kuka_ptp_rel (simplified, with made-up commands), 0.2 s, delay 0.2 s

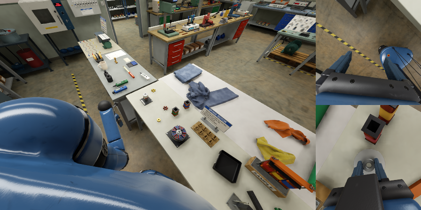R joints 78 24 69 0 -66 0, 208 -800 66, 10 -43 -90, -98 -21 0, 35. L joints 47 5 111 1 -112 129, 342 494 131, 5 4 -100, -7 -100 -5, 94. Torso joints 792. Base. Camera 100 29 862, 57 25 -78, 40 -92 0

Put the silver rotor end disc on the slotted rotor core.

R: PTP_REL {A1 -2.92, A2 -4.38, A3 14.50, A4 0.43, A5 -11.96, A6 1.46}
R: GRIP(25.4)
L: PTP_REL {A1 0.00, A2 -0.04, A3 0.08, A4 0.00, A5 -0.03, A6 0.00}
